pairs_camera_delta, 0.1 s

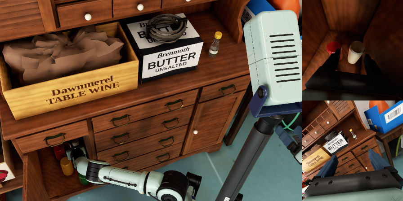R 482 105 1108, -36 -67 65, 86 4 52, 94. L -438 254 1780, -38 -22 90, 90 -30 31, 73. Camera 1763, 7 -61 -79

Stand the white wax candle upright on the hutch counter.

R: position x=+0 y=+0 z=+0 | L: position x=-2 y=-3 z=+20 rotation rx=+2.1 ry=+0.3 rz=+1.8
